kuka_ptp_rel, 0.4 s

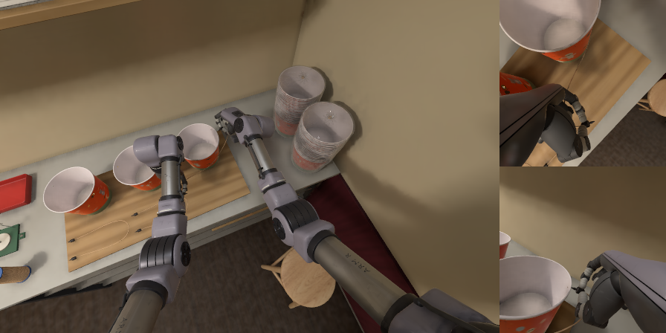R joints 39 -13 55 25 -44 -22, 718 -25 175, 20 40 -90, 89 31 34, 0, tips 15 36 109, 22 55 110, 5 45 62, -12 43 56, -28 40 51. L joints 38 -9 55 -1 -109 4, 495 174 125, -80 -2 -60, -60 8 79, 0, tips 15 -36 109, 22 -55 110, 5 -44 63, -12 -43 56, -28 -40 51. Torso joints 588. Base. Camera 219 -15 859, 41 -10 -91, -24 -97 0

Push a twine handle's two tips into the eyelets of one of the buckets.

R: PTP_REL {A1 -0.05, A2 -0.10, A3 0.00, A4 -0.07, A5 0.06, A6 0.05}
R: GRIP(0.2)
L: PTP_REL {A1 -0.03, A2 0.09, A3 -0.01, A4 0.01, A5 0.02, A6 -0.06}
SET_base({forward 28.6, left -37.3, turn_left 3.49})
